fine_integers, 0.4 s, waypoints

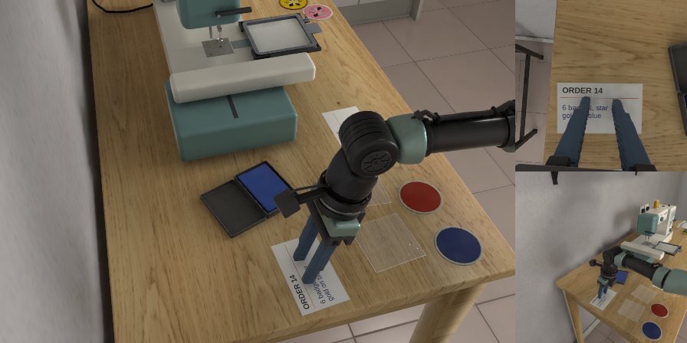R 472 -56 23, 21 -14 -97, -57 -82 0, 30. Camera 833 156 678, -52 -44 -74, -64 77 0
47161,-5566,2308,29069,-9034,3791,2997

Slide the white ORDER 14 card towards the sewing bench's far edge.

47314,-5437,1108,28962,-9136,3887,2997
